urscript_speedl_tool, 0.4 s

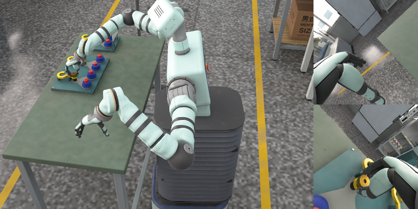R -482 1161 1572, 0 100 0, -98 0 17, 21, tips 8 21 104, 18 54 105, 4 56 105. L -252 934 901, 0 100 0, 100 0 -5, 81, tips 13 10 103, 18 -89 104, 3 -89 105. Base. Camera 2022, -1 66 75, 100 2 0

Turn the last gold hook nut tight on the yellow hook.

speedl(in_tool([0.002, 0.001, 0.000, 0.00, 0.00, 0.07]), a=5) # right
rq_move(255) # right
set_thumb([-0.012, -0.004, 0.002]) # right
set_index([-0.001, -0.005, -0.002]) # right
set_middle([0.000, -0.004, 0.000]) # right
speedl(in_tool([-0.002, -0.002, 0.001, 0.00, 0.00, 0.00]), a=5) # left
rq_move(0) # left
set_thumb([0.000, 0.000, 0.000]) # left
set_index([0.000, 0.000, 0.000]) # left
set_middle([0.000, 0.000, 0.000]) # left
set_base([0.000, 0.000, 0.002])
